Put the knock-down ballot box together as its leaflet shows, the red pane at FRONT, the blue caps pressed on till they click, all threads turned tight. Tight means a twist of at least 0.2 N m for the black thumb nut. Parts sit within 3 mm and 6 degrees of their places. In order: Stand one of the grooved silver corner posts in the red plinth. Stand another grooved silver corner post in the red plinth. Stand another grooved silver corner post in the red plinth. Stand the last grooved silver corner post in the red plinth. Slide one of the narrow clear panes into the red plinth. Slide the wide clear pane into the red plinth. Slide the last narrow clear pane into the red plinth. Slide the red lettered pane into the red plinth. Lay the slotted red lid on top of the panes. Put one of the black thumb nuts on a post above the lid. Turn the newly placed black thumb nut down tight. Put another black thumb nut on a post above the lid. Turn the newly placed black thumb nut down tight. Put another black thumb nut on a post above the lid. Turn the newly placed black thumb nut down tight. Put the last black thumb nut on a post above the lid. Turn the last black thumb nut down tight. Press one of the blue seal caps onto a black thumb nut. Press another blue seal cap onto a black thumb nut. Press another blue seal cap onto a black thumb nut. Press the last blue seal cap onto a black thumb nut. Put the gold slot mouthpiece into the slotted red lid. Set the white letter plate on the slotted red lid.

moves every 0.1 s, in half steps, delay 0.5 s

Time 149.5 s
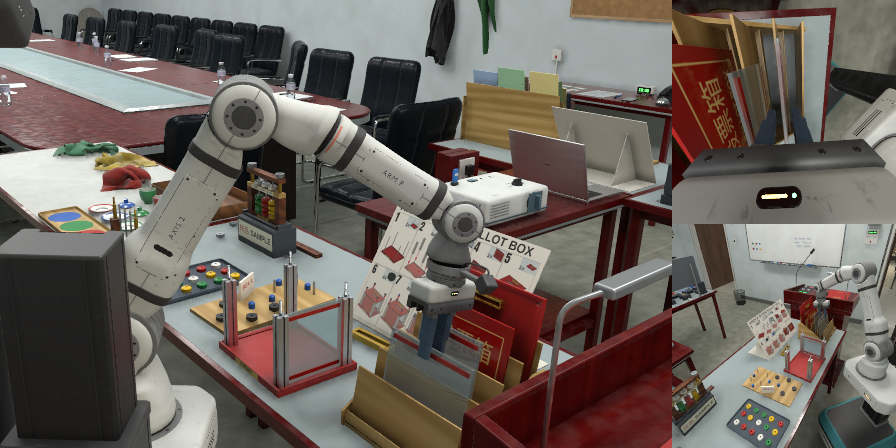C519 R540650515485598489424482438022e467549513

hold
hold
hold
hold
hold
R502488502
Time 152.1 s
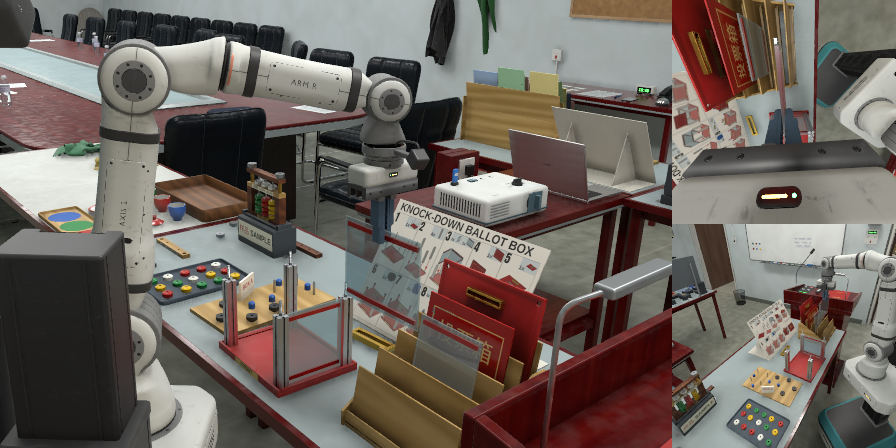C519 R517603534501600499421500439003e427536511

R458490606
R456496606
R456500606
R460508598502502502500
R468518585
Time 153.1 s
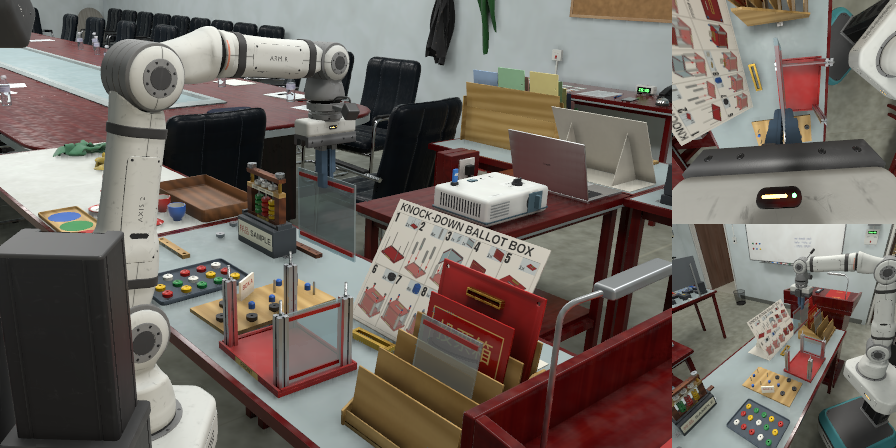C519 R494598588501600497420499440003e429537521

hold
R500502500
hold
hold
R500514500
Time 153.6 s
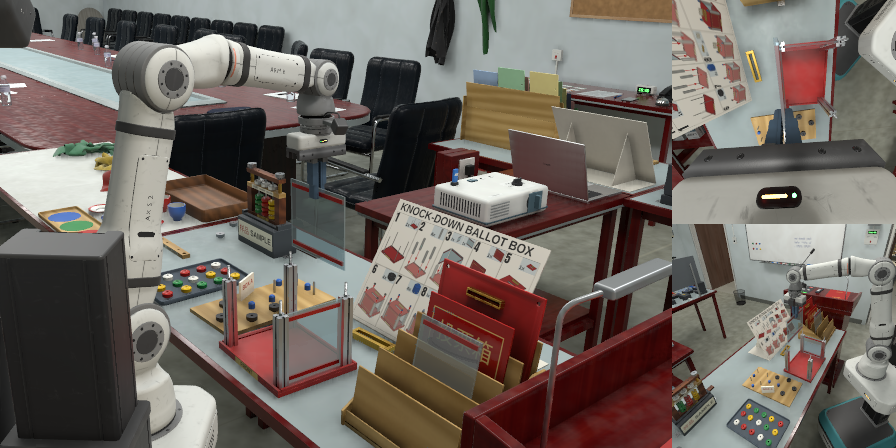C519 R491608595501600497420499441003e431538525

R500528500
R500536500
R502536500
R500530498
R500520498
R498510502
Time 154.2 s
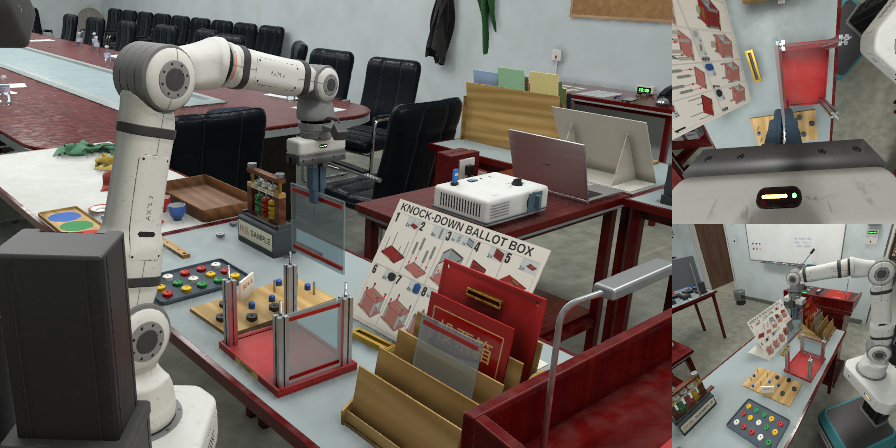C519 R491610595501600497420499441003e432538525

R498506504
R500508502502500502500
R500510498
hold
R500500500502500500500
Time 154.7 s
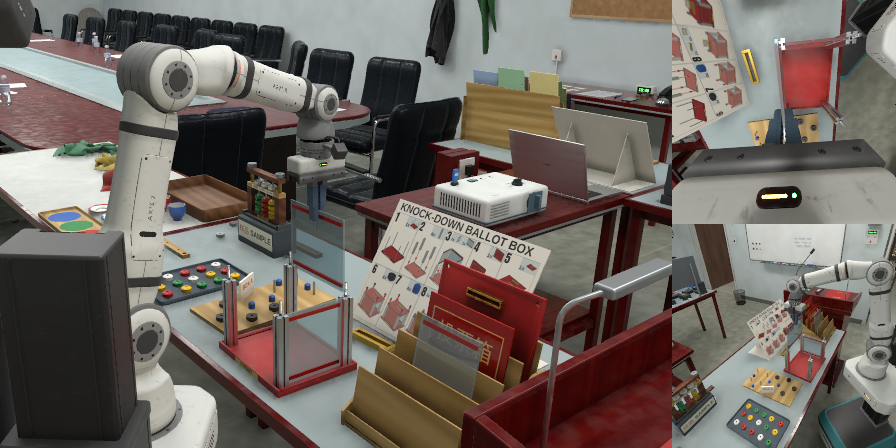C519 R491618595501600497420499441003e432538526

hold
hold
R502524498502500502500
R502550496
R502562498502500502500
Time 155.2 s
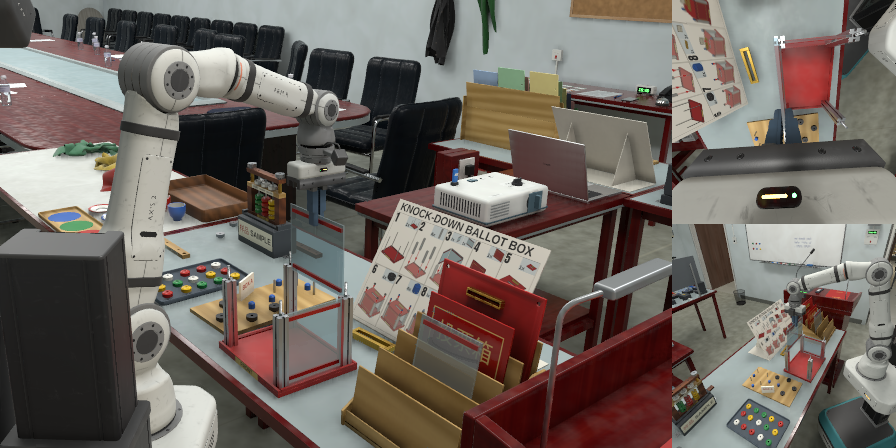C519 R491620595501600498420499441003e433538526

R502562498
R502562498
R500562500
R498562500
R500562500
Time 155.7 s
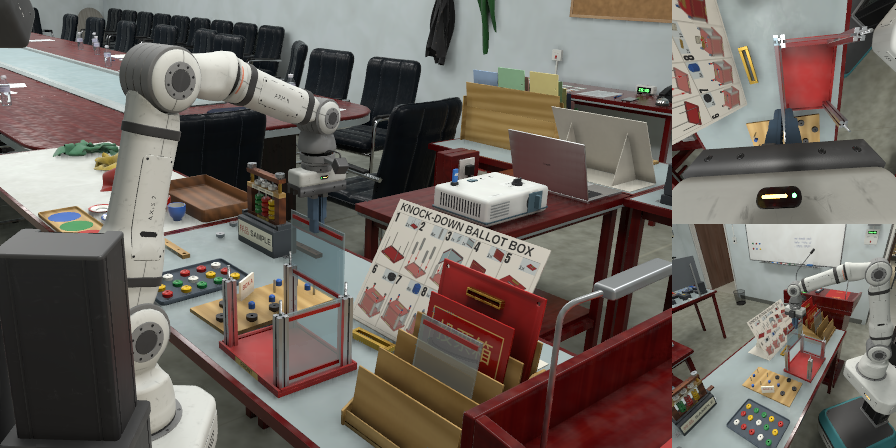C519 R491627594500600499420499441003e434539528

R500560500
R500556500
R500542500
R500526500
R500510500
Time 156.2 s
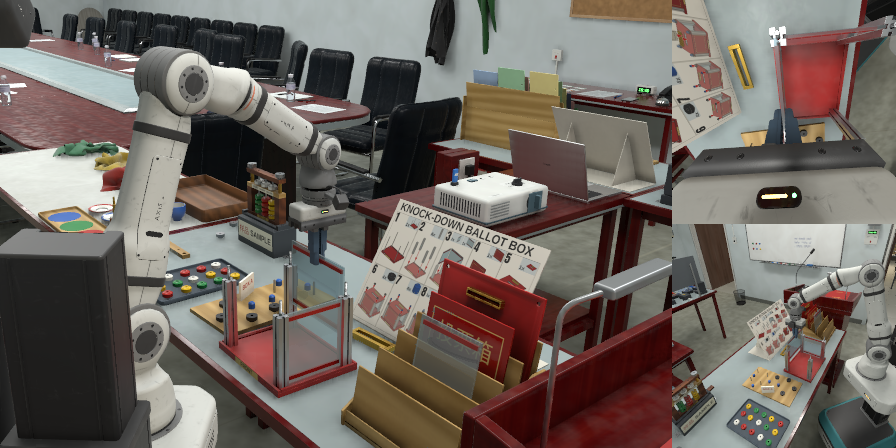C519 R491645594499600500420499440003e439541533

hold
hold
hold
hold
hold
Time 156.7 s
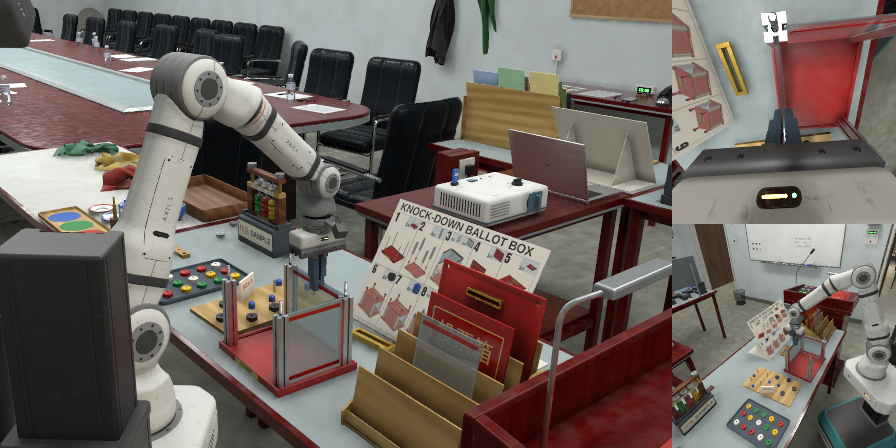C519 R491656594499600500420499440003e442543537

hold
R500500500500500500519
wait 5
R500488500
R500460500
R502434496
R504424490498500502500
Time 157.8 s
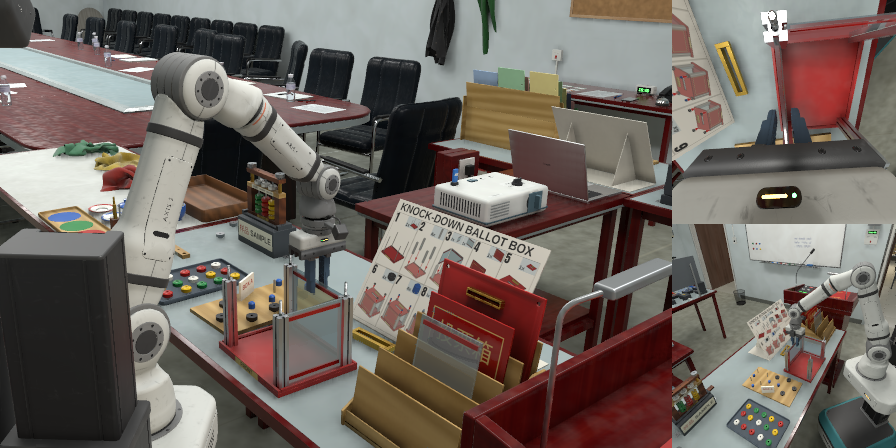C519 R491656594499600500420499440022e442543537

R511428484496500504500
R521432471496498504500
R534436455496498504500
R547442436496500504500
R557452426496500504500
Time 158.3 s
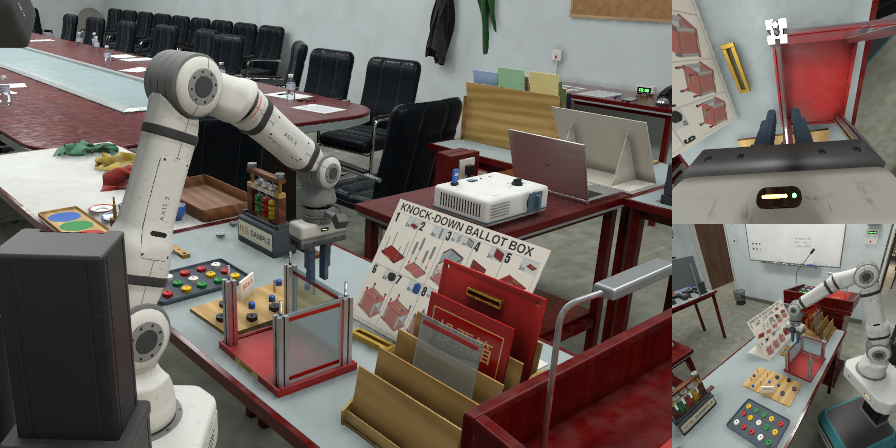C519 R492646593499600500420499440022e438541532

R561462417496498504500
R564470413
R566478413496500502500
R566484411496500502500
R568490411496498502500
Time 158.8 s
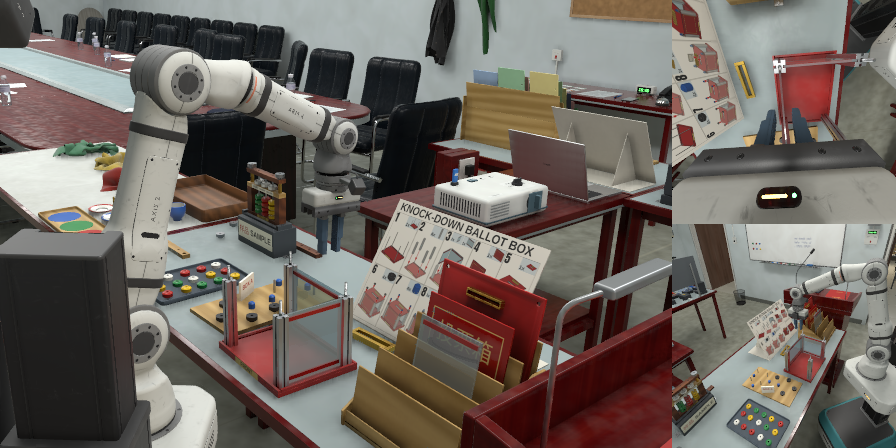C519 R501629582495600497420494440022e437539525

R568492411496498502500
R568496413496500502500
R570500413498500502500
R570504413498500502500
R569510417496498502500
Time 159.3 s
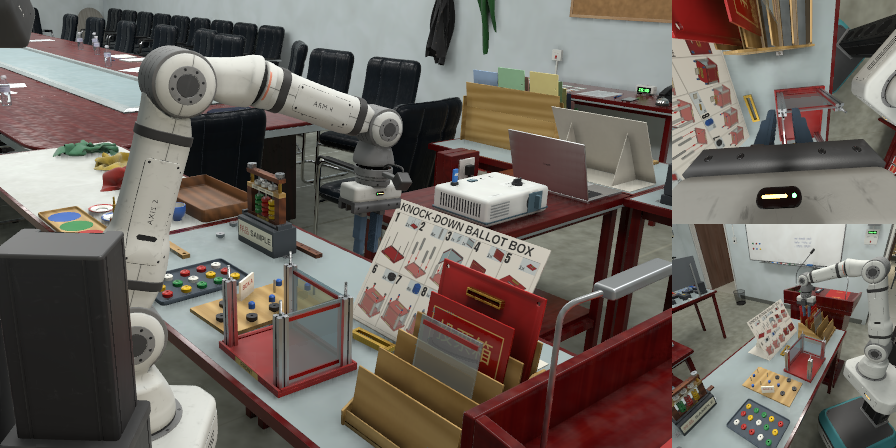C519 R518622559492600495421491439022e443540520

R565520425494498504500
R555528438
R542532458496500502500
R527532475496498502500
R520538489
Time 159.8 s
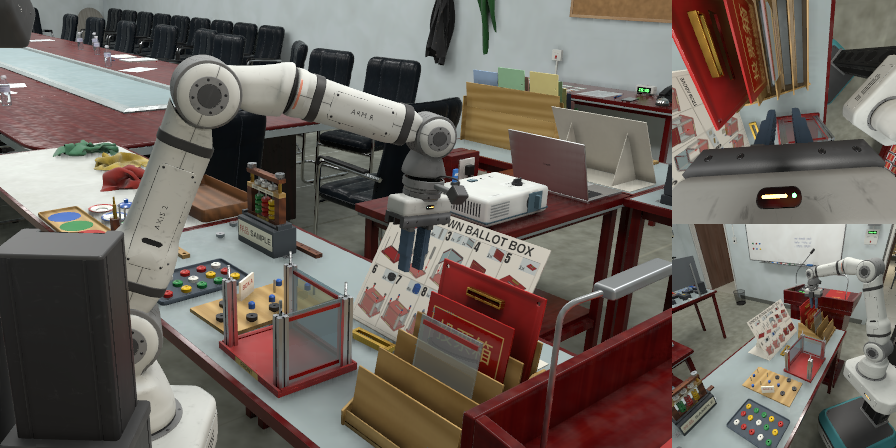C519 R537621535489599493422487439022e456544517

R514542495498500502500
R506542500
R502542502
R498538500
R496536496
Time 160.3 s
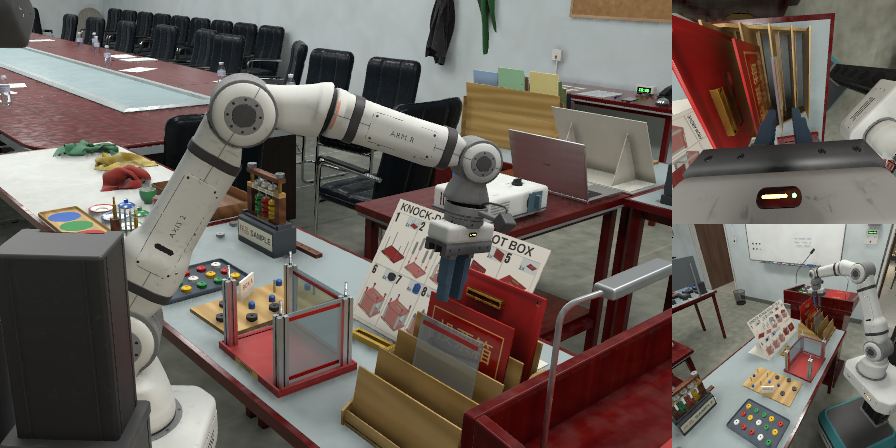C519 R549629523486599490423483438022e468549516

R494536496
R496530496
hold
hold
hold
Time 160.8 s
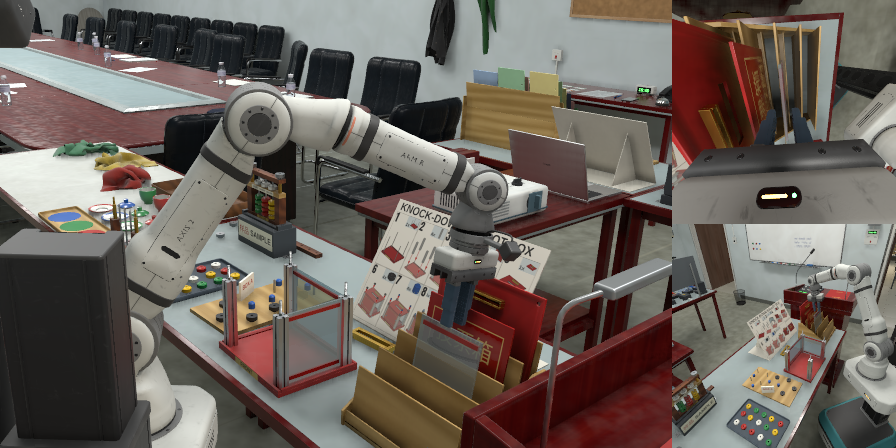C519 R550640522485598489423482439022e472552516

R500500502
hold
hold
hold
R500500500500500500478
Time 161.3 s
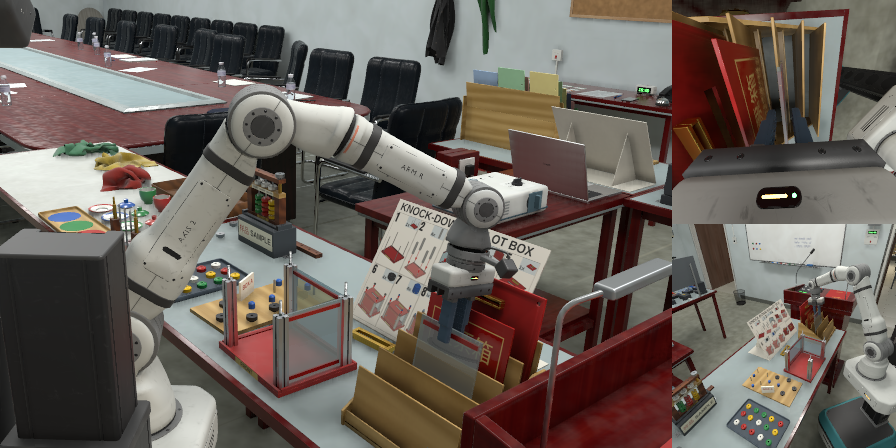C519 R549645522485598489423482439022e472552516

hold
hold
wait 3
R502492502
R504470504
R504452504502500498500
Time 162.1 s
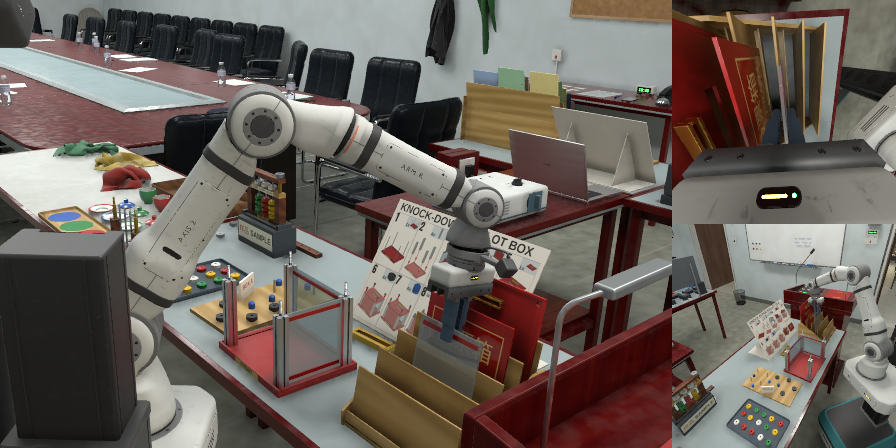C519 R549645522485598489423482439004e472552516

R500448500504500494500
R492446492508500490500
R483436487511500486500
R475424483511496484500
R469414481509488486500
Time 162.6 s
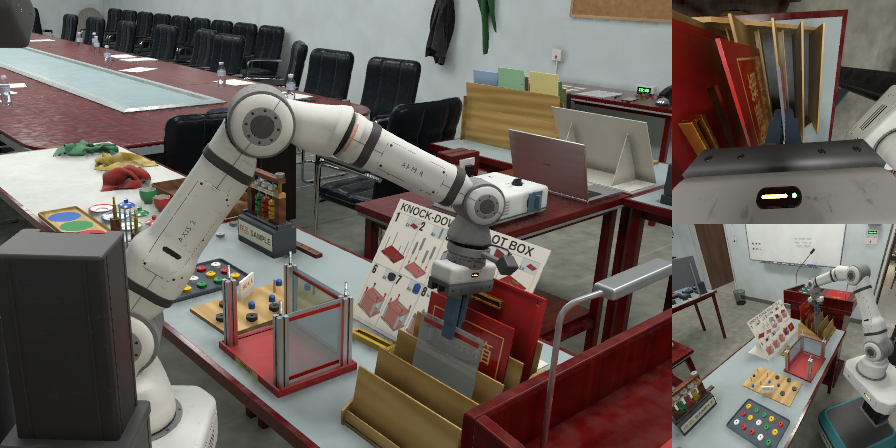C519 R550641522485598489423482439003e471551516

R463412486508478492500
R458418494504470496500
R452428506500464498500
R445436524500462500500
R438442539500462500500
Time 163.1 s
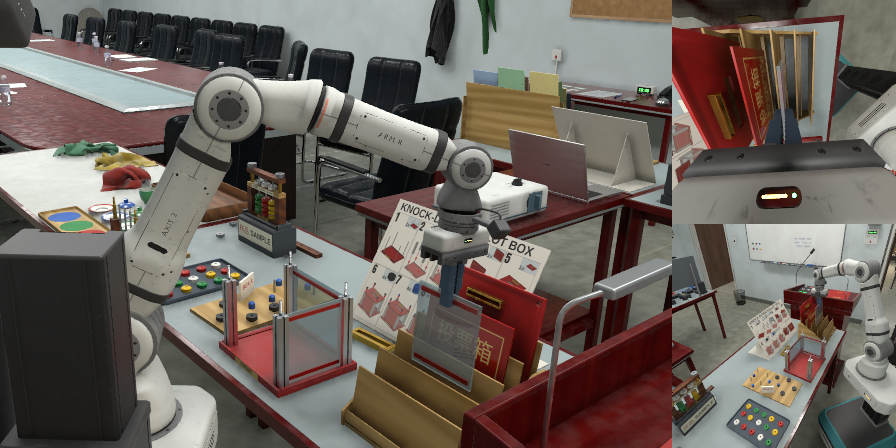C519 R546624519497600497423496436003e455543512

R430450551500462500500
R424458561500464500500
R425466571500466500500
R425474577500468500500
R425482579500470500500
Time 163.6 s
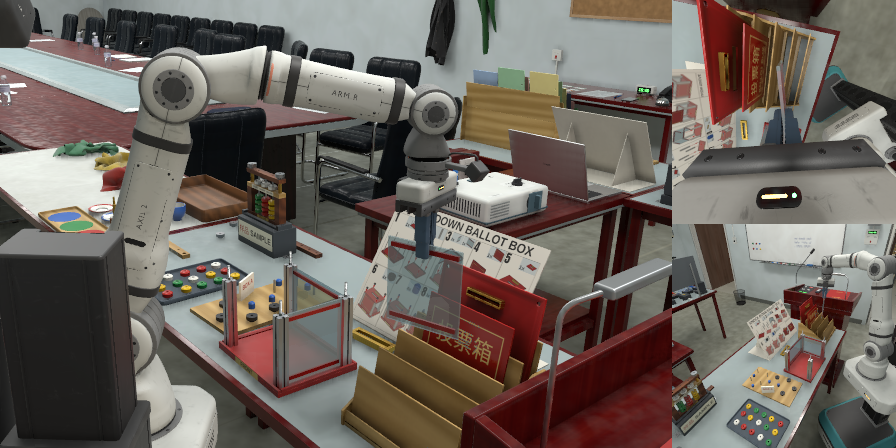C519 R533604521501600500446501416003e438538511

R427486581500474500500
R429490585500476500500
R432494587500476500500
R432498587502478502500
R432500587502480502500
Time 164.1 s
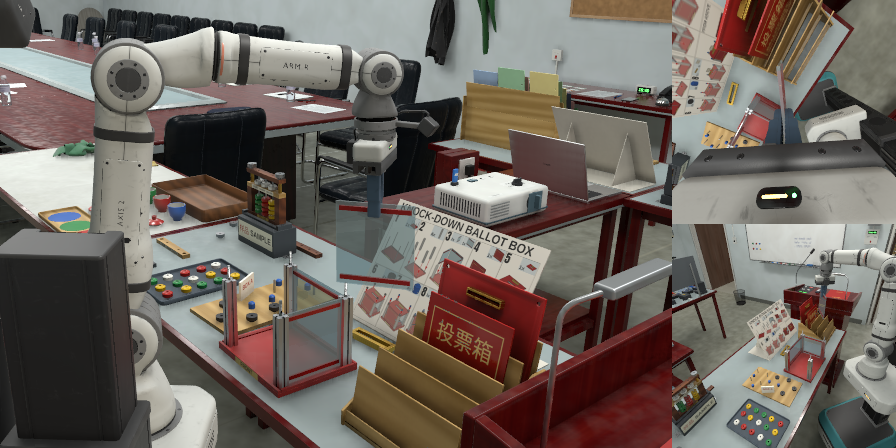C519 R513594539502600500477500403003e422535509

R432502589502480500500
R430504589500478500500
R432506589500476502500
R432510589502474502500
R432516587502472500500
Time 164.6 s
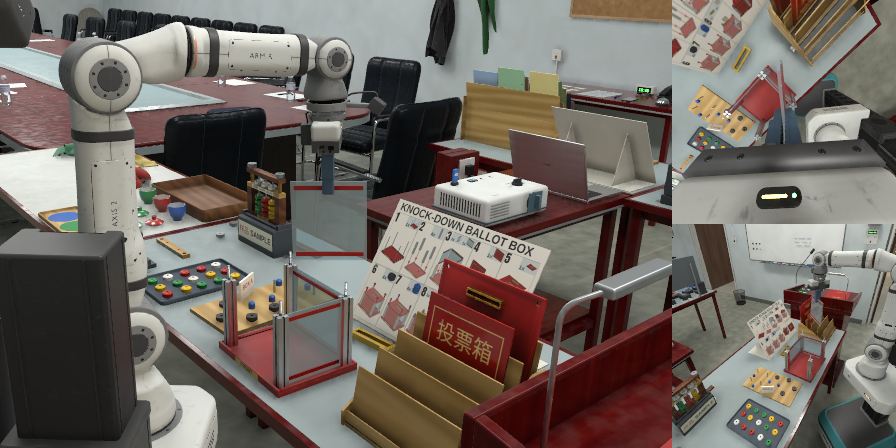C519 R493592562502600500499500400003e416535507

R435520583500468500500
R443528576500466500500
R453534564502466500500
R464536546502468500500
R479536529500472500500
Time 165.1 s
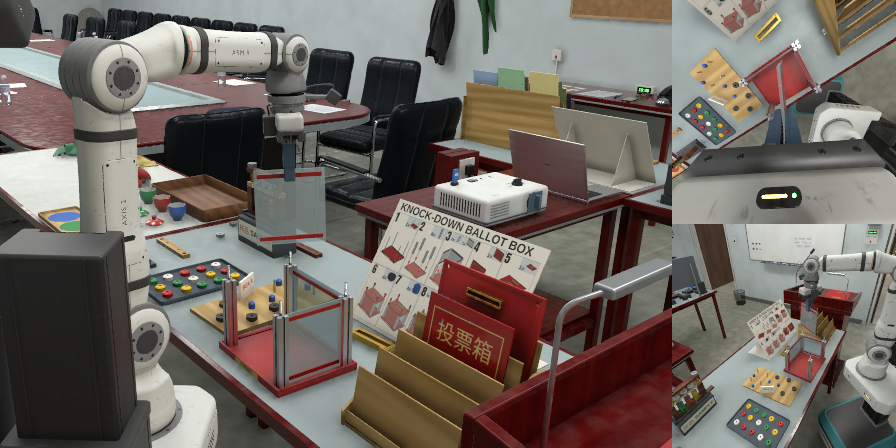C519 R474594585503600501522500402003e418535509

R491542516500476500500
R494538508500482500500
R498520502500490500500
hold
hold
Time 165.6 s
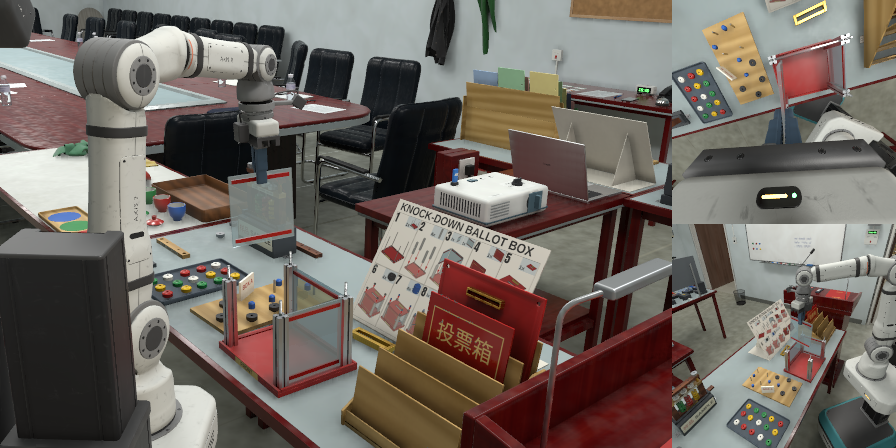C519 R461602601503600502550500414003e421536516

hold
hold
hold
R500498498
hold
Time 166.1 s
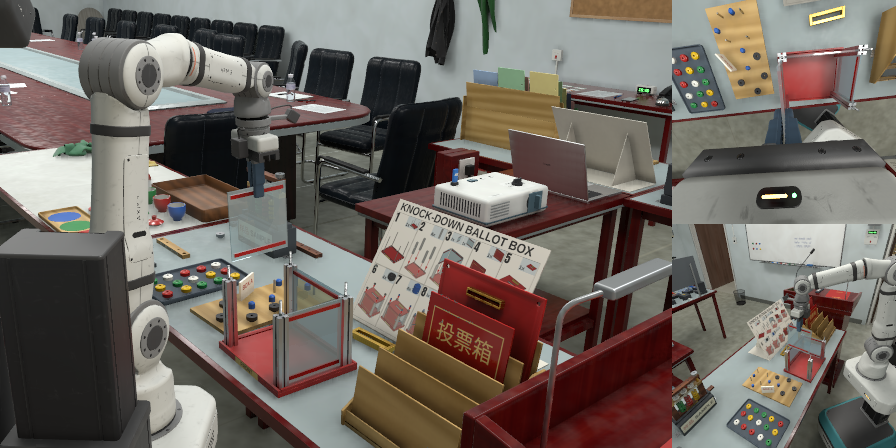C519 R460608603503600502560500420003e421536517

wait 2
R500514500
R498530500
R500538500
R502538500
R502530500
R500520500
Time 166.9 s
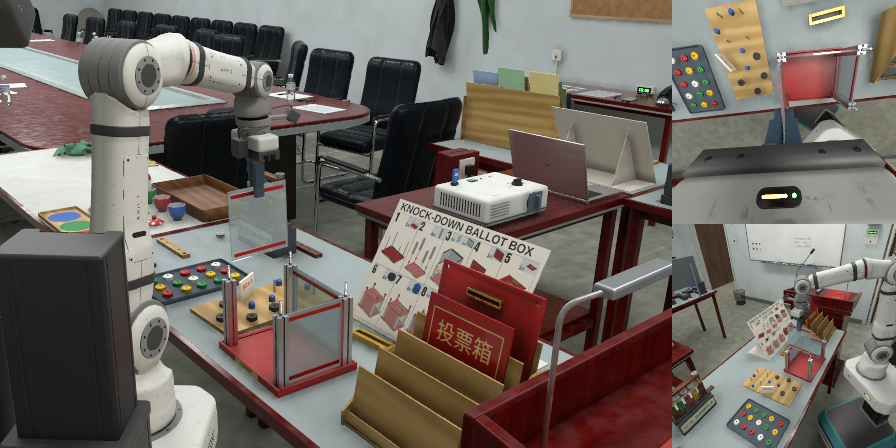C519 R460608602503600502560500420003e421536517

R498510498
R496506496
R498508500498500502500
R502510502498500504500
hold
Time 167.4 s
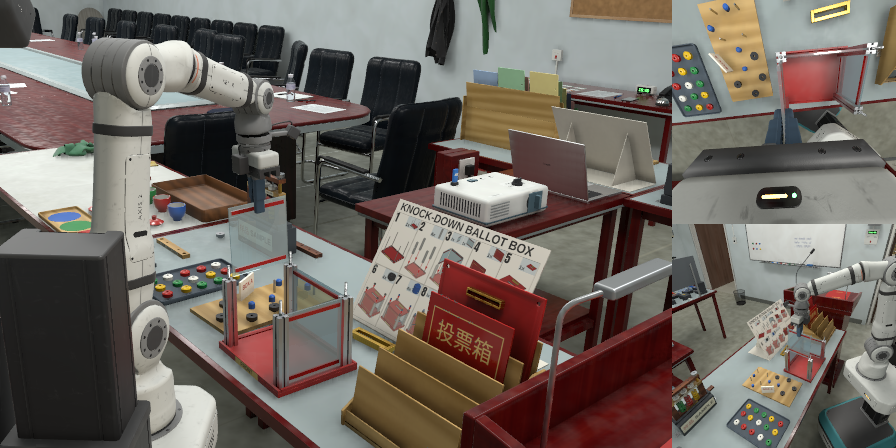C519 R461618603503600502560500420003e422536519

hold
R500498500
hold
R500504500
R502524502498500502500
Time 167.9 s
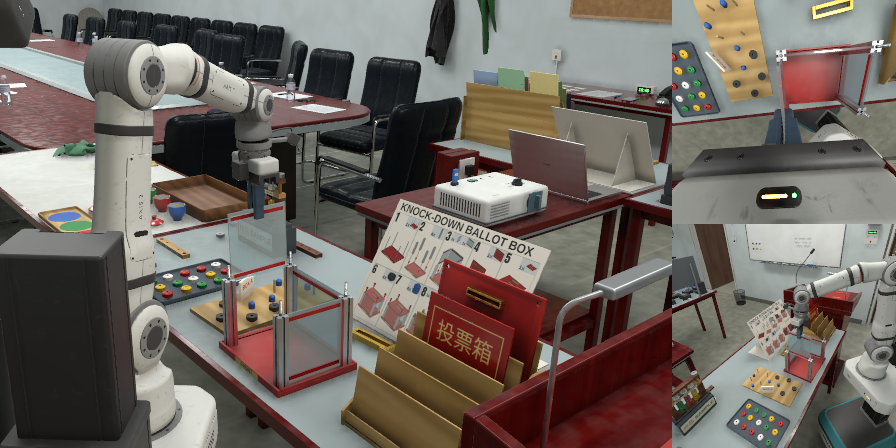C519 R461620602501600501559500420003e423536520

R504548504
R504560504498500502500
R500562500
R500562500
R502562502
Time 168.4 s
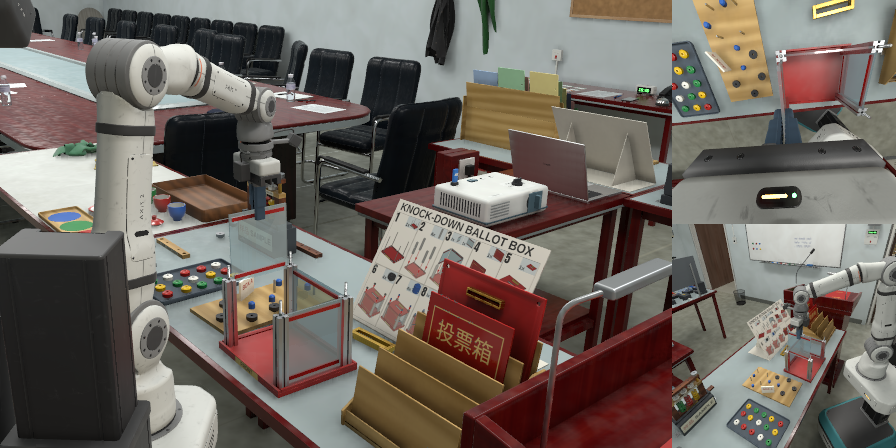C519 R461621602501600501560500420003e423536521

R500562500
R500562498
R500560500
R500556500
R500542500
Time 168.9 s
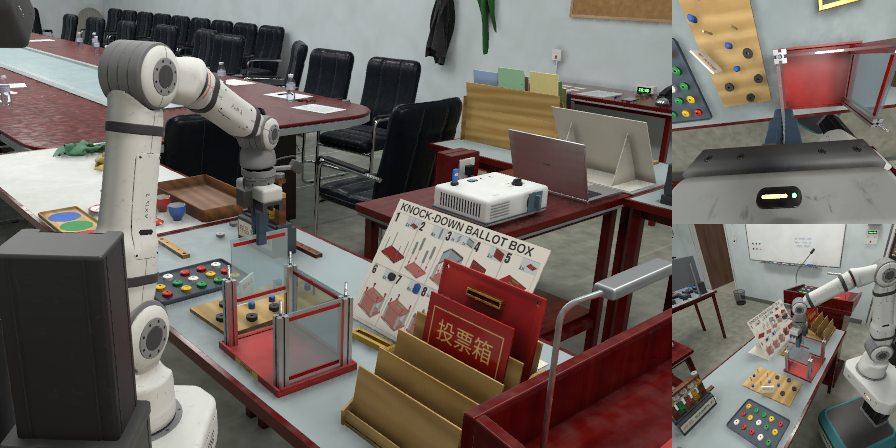C519 R461637603500600499559500420003e427538528

R500526500
hold
R500502500
hold
hold
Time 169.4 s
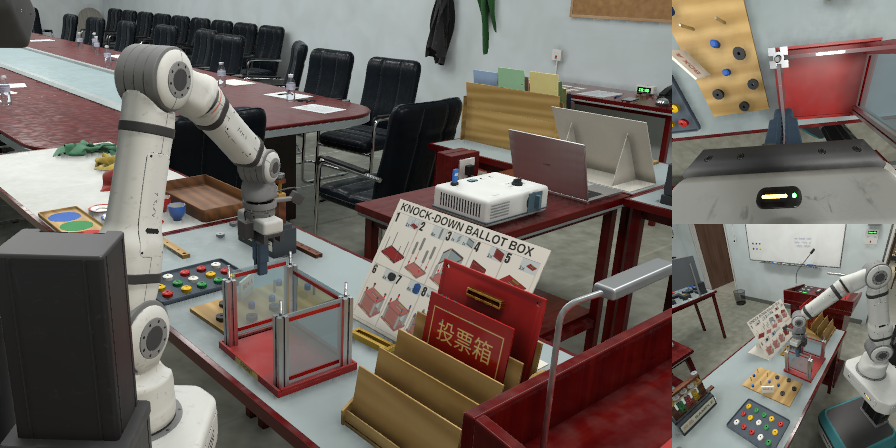C519 R461654603500600499559500420003e430540535

R500502500500500500512
hold
hold
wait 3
R500482500
R500452498
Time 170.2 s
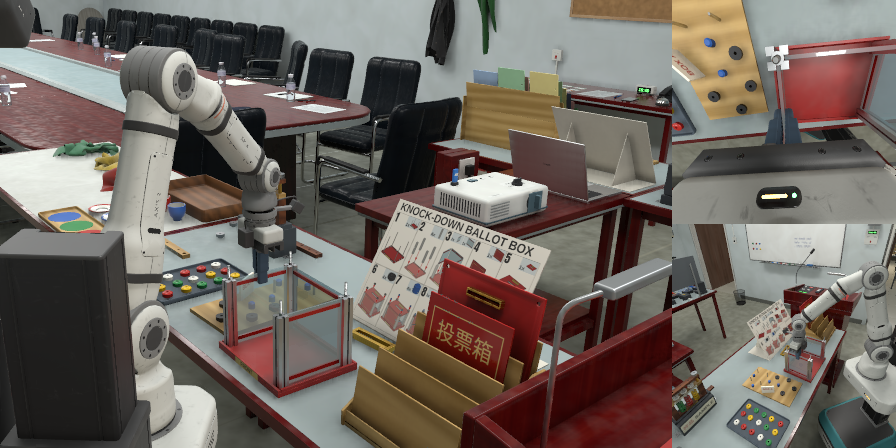C519 R461656603500600499560500420008e430540536

R502428496500508500500
R506418492498524500500
R515418485494534500500
R527422477494536502500
R541428468494538502500
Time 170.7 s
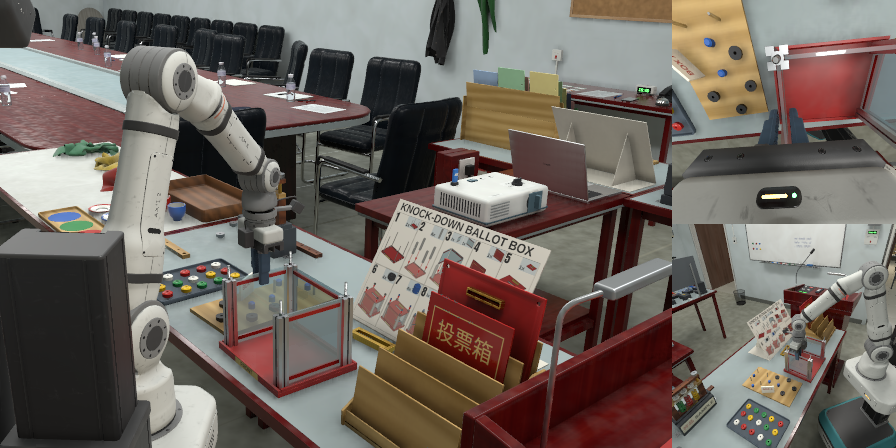C519 R461653603500600499560500420015e429539534

R552436458494538500500
R562444449496536500500
R572454443496534500500
R577462437494532500500
R581470435494530500500
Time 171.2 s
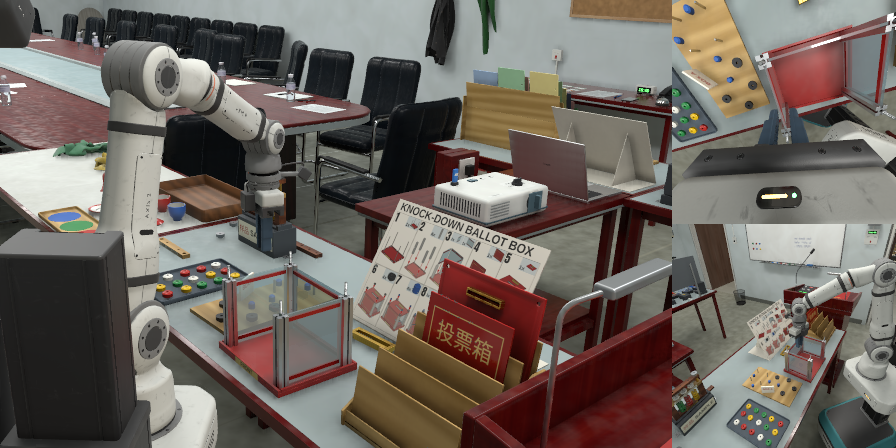C519 R466632599498600497538497407015e426537524

R583476434496528500500
R583484434496526498500
R585488432496524498500
R585492432496524500500
R585496432496522500500
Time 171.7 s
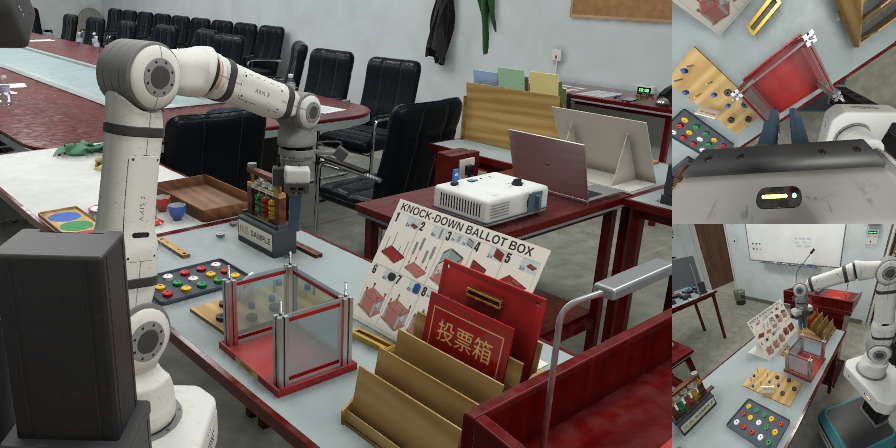C519 R484619584496600493506494400015e428537520

R585498434496520498500
R585500434496518498500
R587502432496518500500
R587504434496520500500
R585504434496522500500
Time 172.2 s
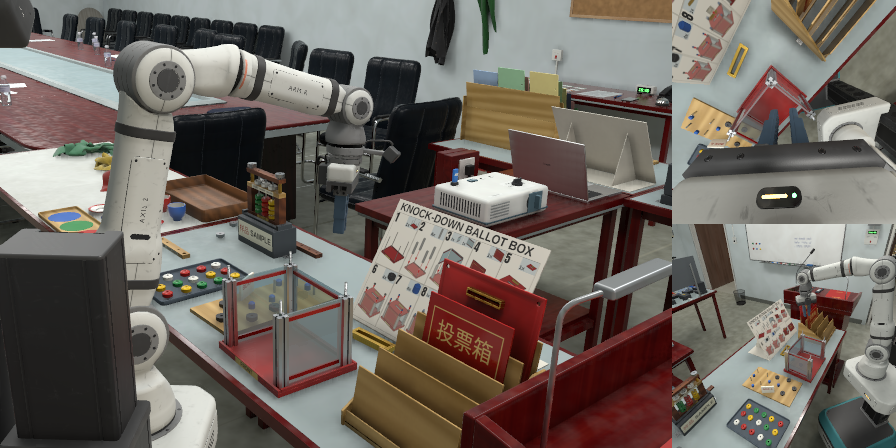C519 R507614566493599492482491402015e436538520

R585508434496526498500
R587514436496528498500
R584520440496530500500
R578526447494534500500
R564530457494534500500
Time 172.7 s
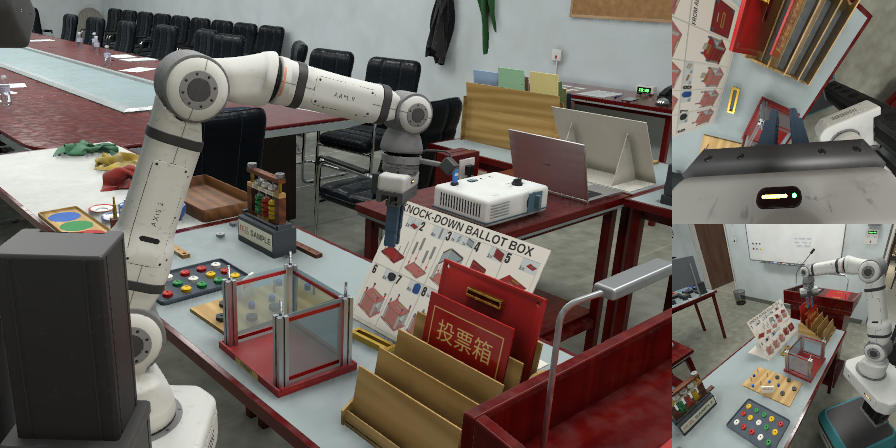C519 R530614548491599490464488408015e451542521

R549532470496532500500
R531534483496528498500
R520538493496524498500
R512540500498518500500
R508540502
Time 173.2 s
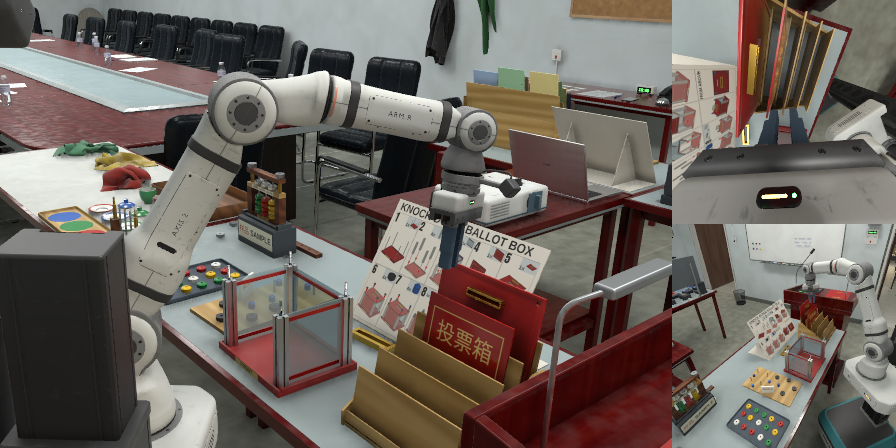C519 R552619533488599489439484423015e470551519

R502538500500502500500
R496536500
R494534496
R496534496
R496526496
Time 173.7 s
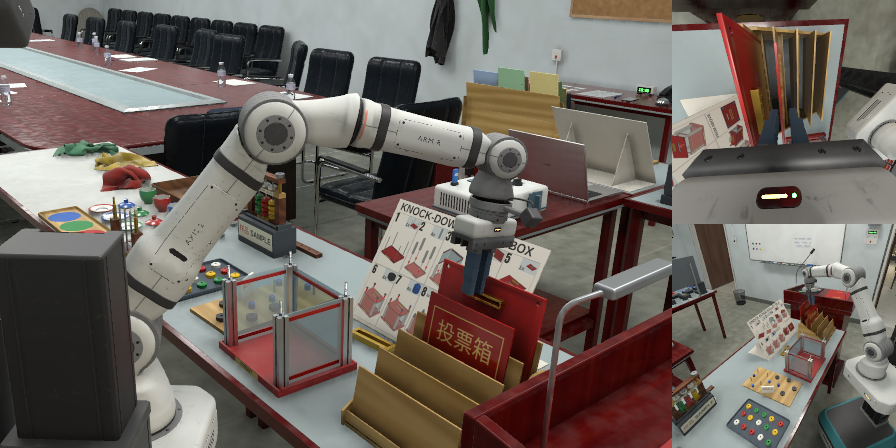C519 R559629530485598490423482438015e478556519

hold
hold
hold
hold
R500500500500500500485
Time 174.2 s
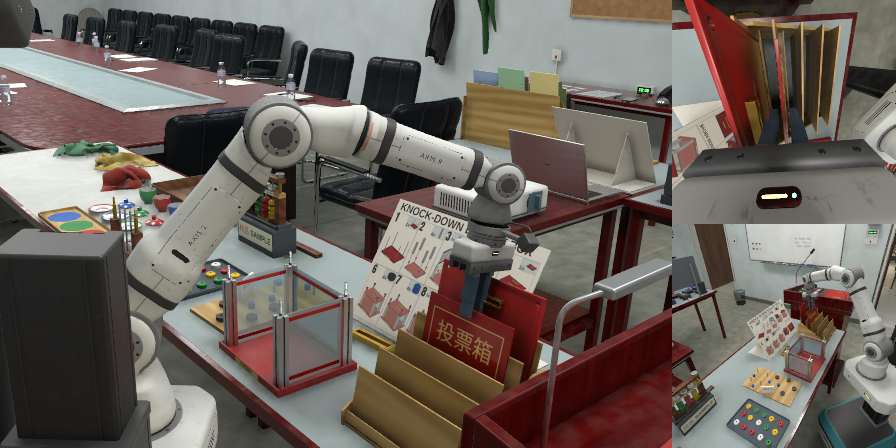C519 R558639529485598490423482438015e478557519

hold
hold
hold
hold
hold
R502488502
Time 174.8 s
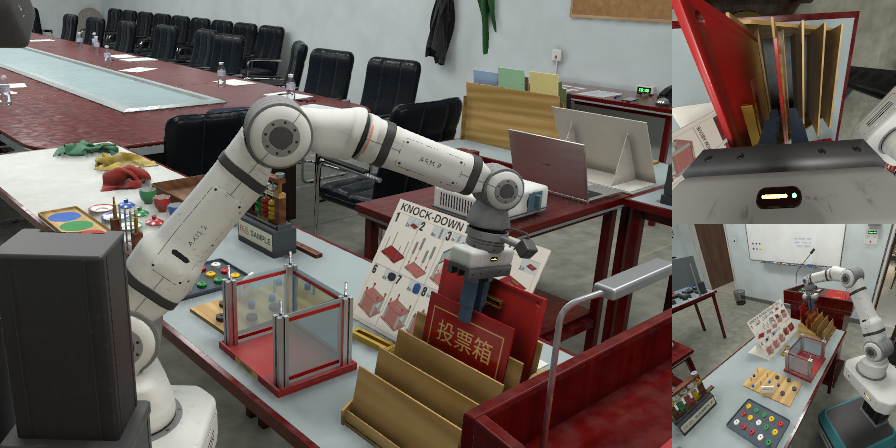C519 R558640529486598490423482438006e478557519

R504466504
R502452502500500498500
R498452498504500494500
R492448494508500490500
R484438489509500488500
R477428485511500486500
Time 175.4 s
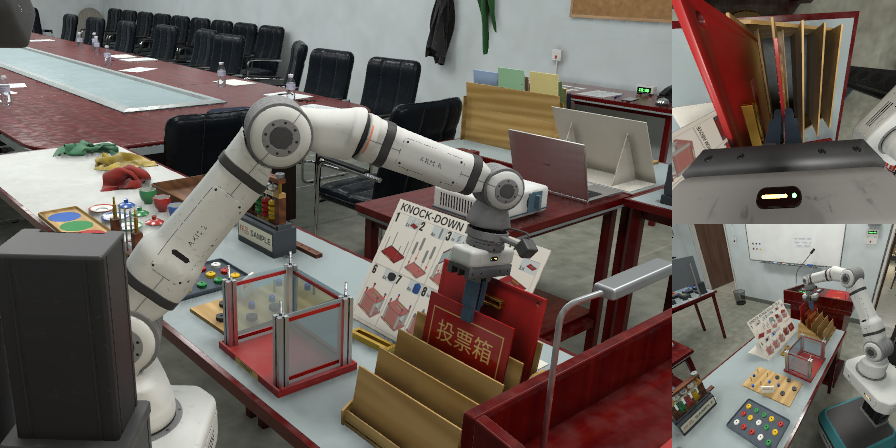C519 R558638529485598489423482438003e478556519

R473424481511500486500
R467426483508500490500
R460432492
R448438504500502498500
R433444517498502500500
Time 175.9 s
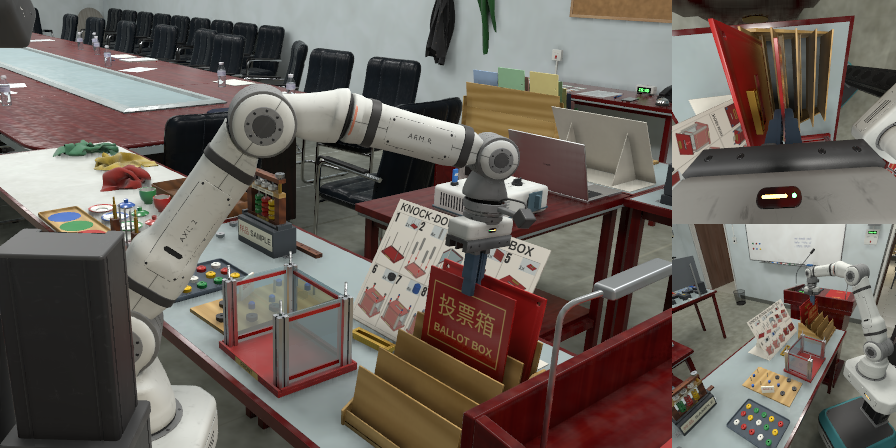C519 R556623528494600495422492438003e467549516

R417450527
R411458536
R408466542500502500500
R408474548
R408480552
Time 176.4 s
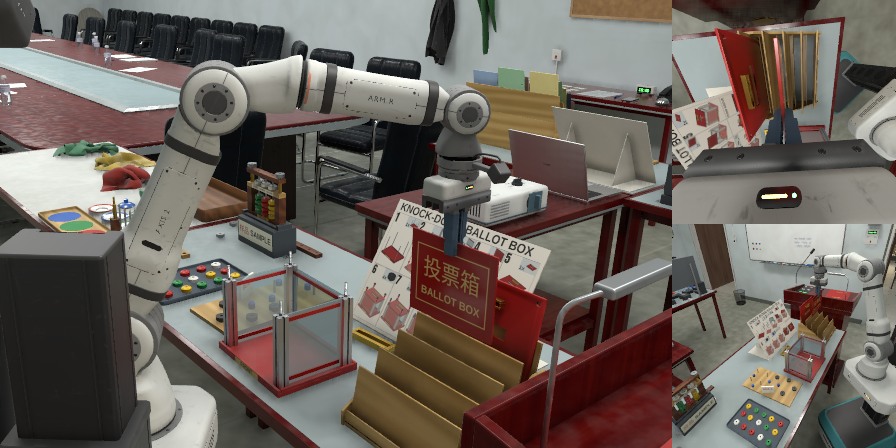C519 R545605526501600500421500438003e450541513

R410486552
R408490554
R408492556
R410494556
R410498556500502502500
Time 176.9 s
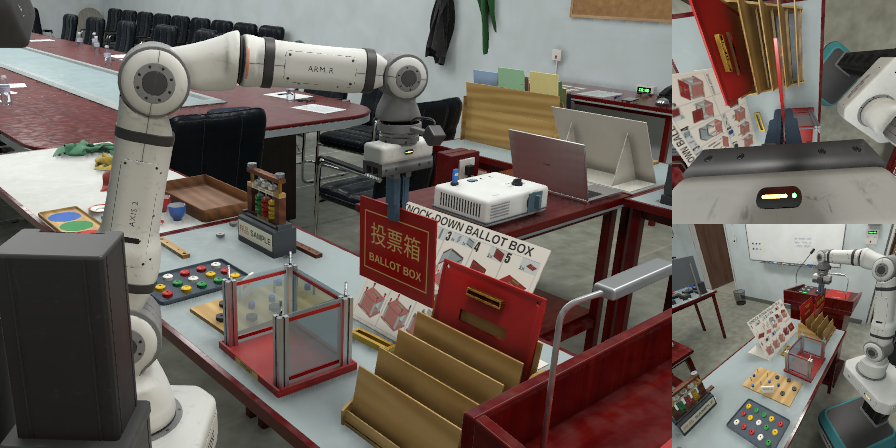C519 R521595536501600499421500439003e429536511

R410500558
R410502558
R410508558500500500500
R410514558
R418520553
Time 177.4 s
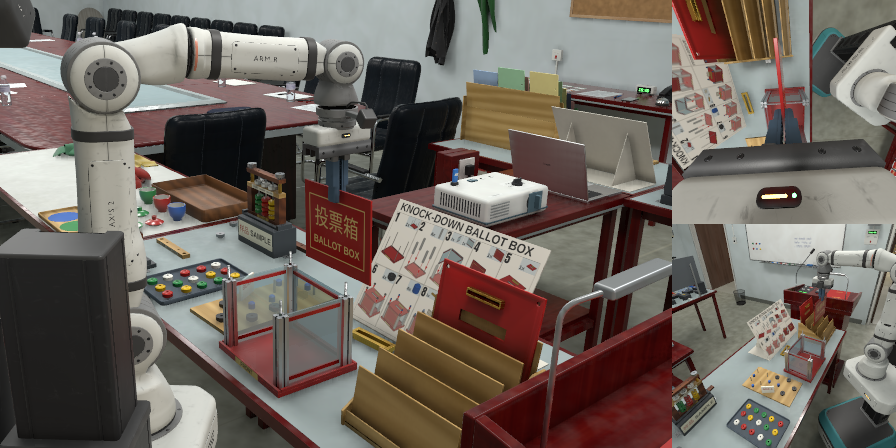C519 R496593551501600498421500439003e413535505

R432526545500502502500
R447532534
R465534523
R479536515
R488540508
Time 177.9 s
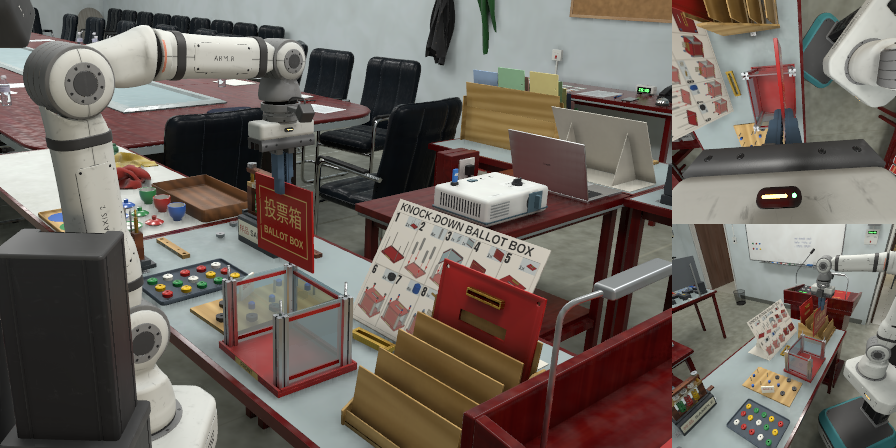C519 R472595566502600497420500440003e408536497

R494534504
R498516500
hold
hold
hold
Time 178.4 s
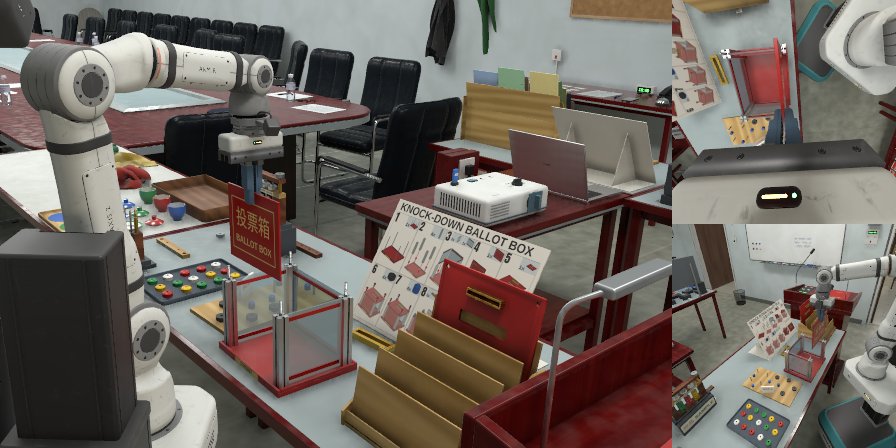C519 R461604572501600497420499440003e410536496

R502514500
R502528500
R502536500
R500536498
R500530498
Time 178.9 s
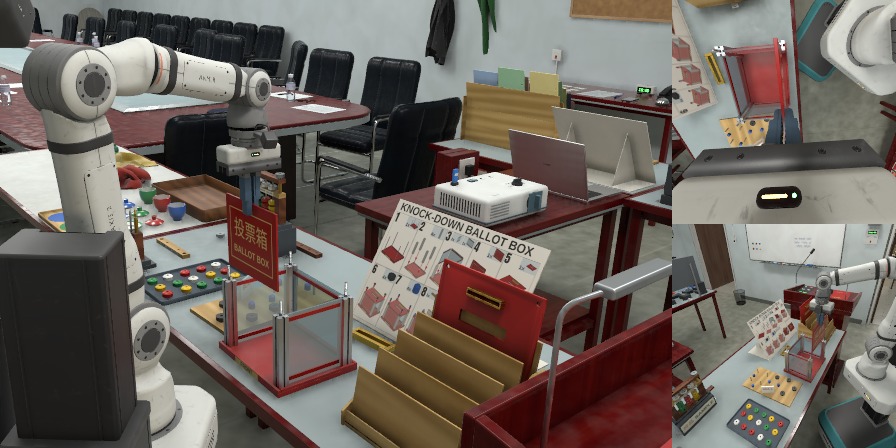C519 R461608573501600497420499440003e410536496

R500520500
R500512502
R498506504
R498506502502502500500
R500510498502502502500
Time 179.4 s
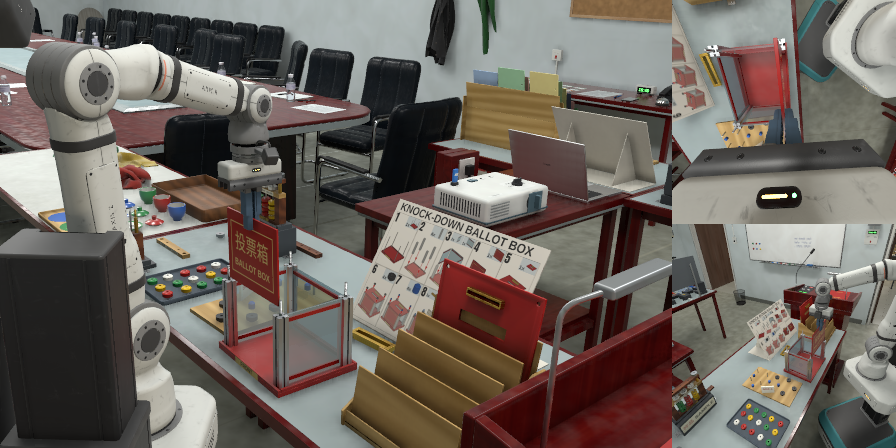C519 R461616572501600497420499440003e411536498

R502506498502500502500
hold
hold
hold
R500524498502500500500
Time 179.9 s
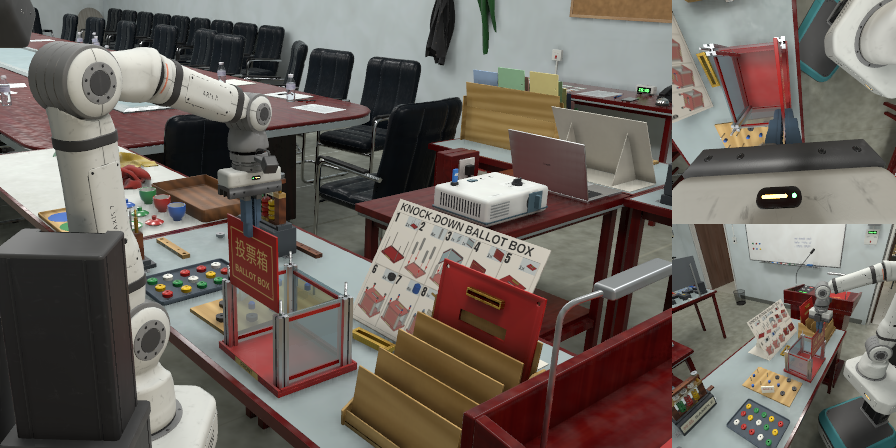C519 R461619573500600498419499441003e411536498

R502550496502500502500
R502562498502500502500
R502562500
R502562498
R500562498
R500562500
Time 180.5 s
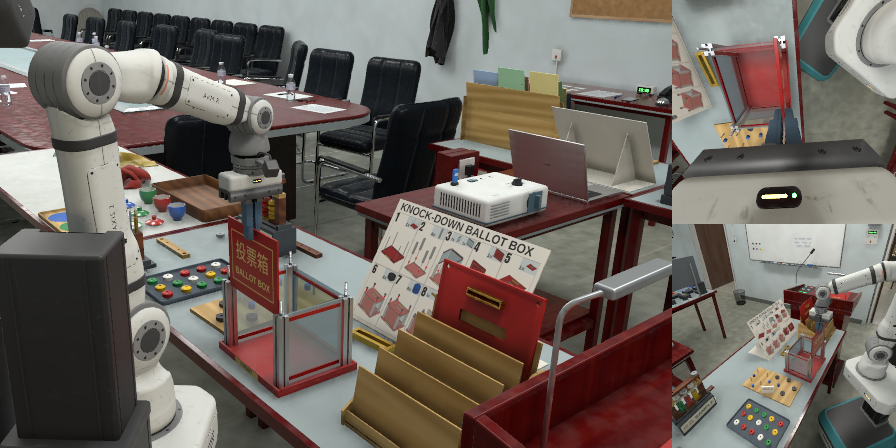C519 R461623572500600499419499441003e412536500

R500562500
R500558500
R500554500
R500542500
R500526500
